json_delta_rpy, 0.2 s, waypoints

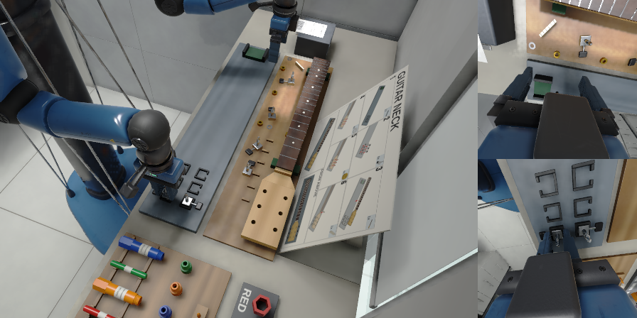R 360 -215 43, 0 0 -100, 100 0 0, 24. L 473 345 88, 0 0 -100, 0 -100 0, 94. Base. Camera 631 -537 742, -16 55 -82, 94 33 3

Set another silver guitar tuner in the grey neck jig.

{"right": {"position": {"x": 0.2, "y": 0.5, "z": 11.7}, "rotation": {"roll": 0.4, "pitch": 0.2, "yaw": 0.0}}, "left": {"position": {"x": 0.1, "y": -0.2, "z": 0.3}}, "base": {"forward": 0.0, "left": 0.7, "turn_left": 0.0}}
